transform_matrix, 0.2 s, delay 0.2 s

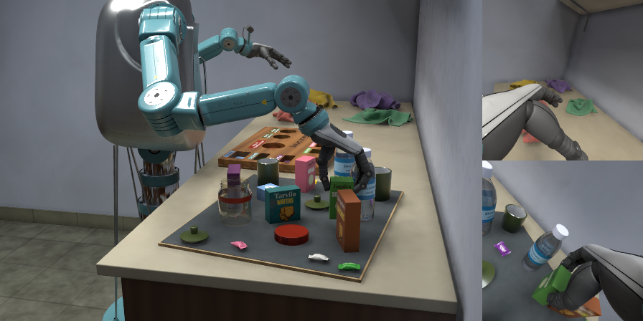R 459 -580 108, 0 0 -100, 99 -15 0, 43, tips 15 17 124, 24 75 126, 6 75 125. L 429 430 247, 71 -41 -58, -50 -86 0, 96, tips 15 12 123, 21 -106 124, 4 -106 125. Base. Camera 231 -1663 484, 2 96 -28, 100 -2 -2
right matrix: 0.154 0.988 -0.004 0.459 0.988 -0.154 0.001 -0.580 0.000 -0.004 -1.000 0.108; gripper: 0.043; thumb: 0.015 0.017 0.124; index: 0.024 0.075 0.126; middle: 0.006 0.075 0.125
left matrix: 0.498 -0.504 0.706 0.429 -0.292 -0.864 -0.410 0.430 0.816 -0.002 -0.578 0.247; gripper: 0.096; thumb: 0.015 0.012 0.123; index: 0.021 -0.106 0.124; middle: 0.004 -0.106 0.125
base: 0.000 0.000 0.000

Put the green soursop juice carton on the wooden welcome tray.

right matrix: 0.128 0.992 -0.004 0.460 0.992 -0.128 0.001 -0.580 0.001 -0.004 -1.000 0.127; gripper: 0.029; thumb: 0.016 0.027 0.122; index: 0.023 0.070 0.125; middle: 0.006 0.070 0.124
left matrix: 0.499 -0.504 0.706 0.429 -0.292 -0.864 -0.410 0.430 0.816 -0.002 -0.578 0.247
